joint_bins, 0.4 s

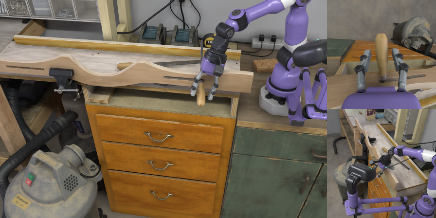R joints -27 2 111 -13 46 118, 286 198 68, 25 31 -92, 94 14 30, 46. Camera 252 1018 734, 14 -73 -67, -99 -17 -3

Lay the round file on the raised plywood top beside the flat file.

128 128 128 128 128 128 24
